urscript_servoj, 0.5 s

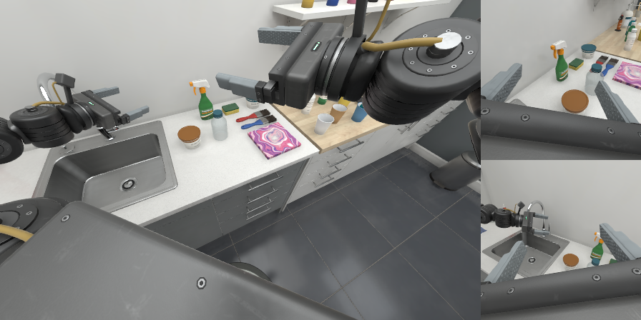R joints 92 14 -49 131 -56 -29 -72, 399 115 1406, 29 95 -9, 92 -25 29, 110. L joints 71 114 -83 136 1 -17 -106, 447 516 1227, 98 -8 -20, -14 -95 -29, 110. Torso joints 809. Camera 122 26 1499, 60 21 -77, 34 -94 0
servoj([1.6076, 0.2522, -0.8605, 2.2846, -0.9699, -0.4995, -1.2519]) # right
rq_move(0) # right
servoj([1.2446, 1.9890, -1.4567, 2.3658, 0.0227, -0.2959, -1.8467]) # left
rq_move(0) # left
set_torso([0.809])

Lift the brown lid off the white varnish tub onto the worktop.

servoj([1.6068, 0.2524, -0.8602, 2.2845, -0.9692, -0.4994, -1.2530]) # right
servoj([1.1512, 1.7588, -1.7053, 2.1275, 0.2220, -0.1053, -1.8952]) # left
